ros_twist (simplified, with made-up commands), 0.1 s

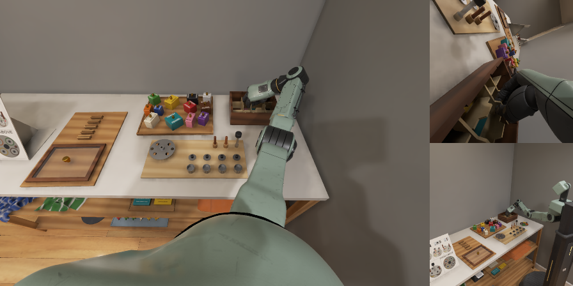R 835 95 64, 44 25 -87, -39 92 6, 0, tips 19 47 148, 30 65 150, 8 64 149, -13 43 77. Base. Head 20 52. Camera 101 26 624, 58 22 -78, 35 -94 0

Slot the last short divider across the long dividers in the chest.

twist: {linear: {x: -0.001, y: 0.002, z: -0.012}, angular: {x: 0.00, y: 0.00, z: 0.00}}
gripper: {position: 0.000}
thumb: {thumb_x: 0.000, thumb_y: 0.000, thumb_z: 0.000}
index: {index_x: 0.000, index_y: 0.000, index_z: 0.000}
middle: {middle_x: 0.000, middle_y: 0.000, middle_z: 0.000}
ring: {ring_x: 0.000, ring_y: 0.000, ring_z: 0.000}
cmd_vel: {linear: {x: 0.000, y: 0.000}, angular: {z: 0.00}}
head: {pan: 0.00, tilt: 0.00}
